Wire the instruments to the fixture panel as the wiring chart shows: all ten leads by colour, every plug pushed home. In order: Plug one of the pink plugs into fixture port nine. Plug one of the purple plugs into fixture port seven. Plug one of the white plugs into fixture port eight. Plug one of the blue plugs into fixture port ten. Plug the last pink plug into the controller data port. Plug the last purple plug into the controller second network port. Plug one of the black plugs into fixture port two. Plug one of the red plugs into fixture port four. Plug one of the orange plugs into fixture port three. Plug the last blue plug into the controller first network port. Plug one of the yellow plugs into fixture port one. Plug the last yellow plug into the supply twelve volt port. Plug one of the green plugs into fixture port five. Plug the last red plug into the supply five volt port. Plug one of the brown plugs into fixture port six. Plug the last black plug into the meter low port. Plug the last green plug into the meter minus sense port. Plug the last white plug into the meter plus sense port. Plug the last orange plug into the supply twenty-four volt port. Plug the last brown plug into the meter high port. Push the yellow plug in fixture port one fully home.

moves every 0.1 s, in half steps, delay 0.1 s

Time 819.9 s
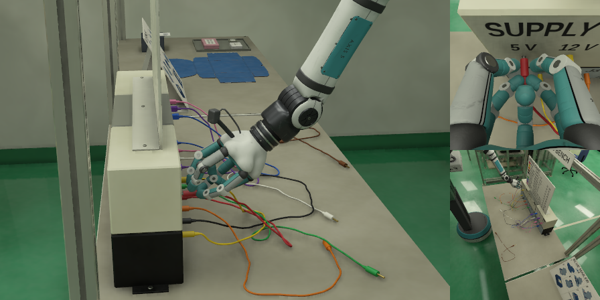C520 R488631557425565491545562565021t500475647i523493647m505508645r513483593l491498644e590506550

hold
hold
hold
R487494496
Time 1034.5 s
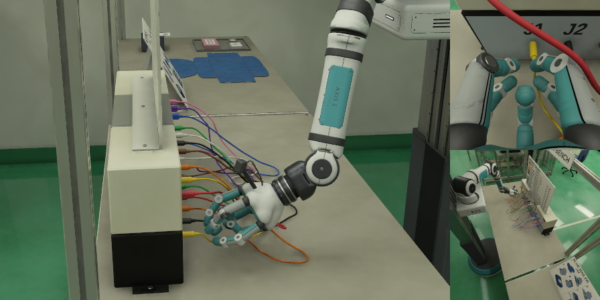C520 R495659566416553490535569563028t500475647i524492646m512516646r513483593l481494647e572535613

R476500511
R476500505
R477500501
R482500502
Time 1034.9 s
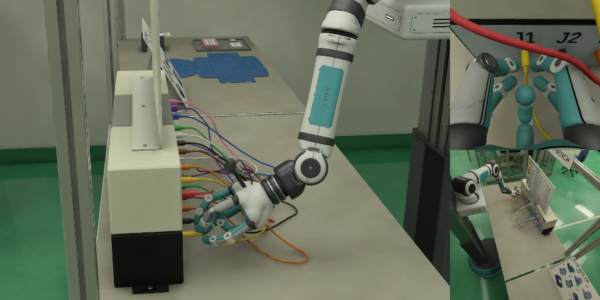C520 R490660568416553490535569564028t500475647i524492646m512516646r513483593l481494647e570537615

R487500502
hold
hold
hold
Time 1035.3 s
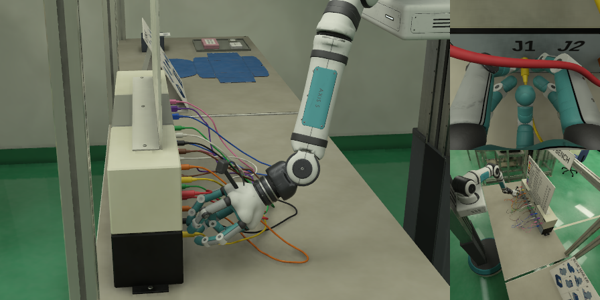C520 R487660567416553490535569564028t500475647i524492646m512516646r513483593l481494647e569538616

hold
R500496503m495493499l509503498
hold
Rm494492497l510503497
Rm493491496l510503496
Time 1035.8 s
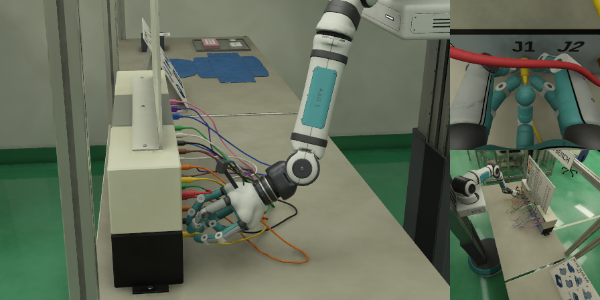C520 R487660567416553490535569563023t500475647i524492646m508510645r513483593l489496645e568538616

Rm493491495l510503495
Rm493491494l511504494
Rm492491493
Rl510505494
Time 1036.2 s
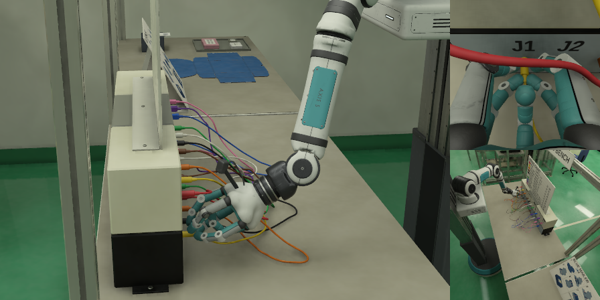C520 R487660567416553490535569564021t500476647i524492646m506507644r513483593l492496644e569538616

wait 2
R496496502
R493494502
R489492500
R484490499
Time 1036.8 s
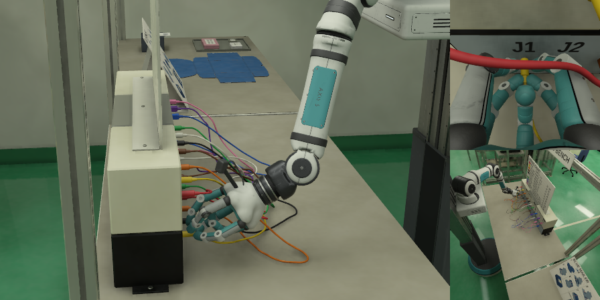C520 R486660567416553490535569564021t500476647i524492646m506507644r513483593l492497644e568538616

R482492499
R482494499
R483494501
Rm494489493l512502494
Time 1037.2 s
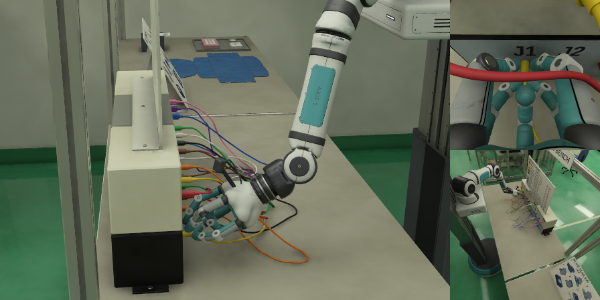C520 R485659567416553490535568564021t500476647i524492646m504509645r513483593l490499645e568538616

R490498502
R496500502
Rl512502493
R494498503
hold
